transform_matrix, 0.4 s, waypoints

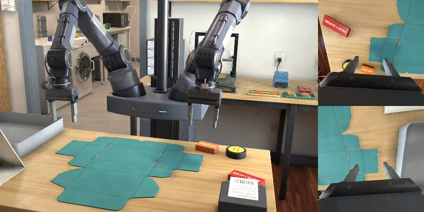R 514 -236 136, 0 3 -100, 1 -100 -3, 73. L 484 277 160, -1 -3 -100, 1 -100 3, 73. Base. Camera 1635 426 549, -93 -25 -28, -26 97 1
right matrix: 1.000 0.006 0.000 0.514 0.006 -1.000 0.030 -0.236 0.001 -0.030 -1.000 0.136; gripper: 0.073
left matrix: 1.000 0.011 -0.006 0.484 0.011 -1.000 -0.030 0.277 -0.007 0.030 -1.000 0.160; gripper: 0.073
base: 0.000 0.000 0.000

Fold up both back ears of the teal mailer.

right matrix: 1.000 0.010 -0.005 0.552 0.010 -0.999 0.043 -0.185 -0.005 -0.043 -0.999 0.085; gripper: 0.067
left matrix: 1.000 0.009 -0.001 0.536 0.009 -0.999 -0.044 0.214 -0.001 0.044 -0.999 0.099; gripper: 0.067
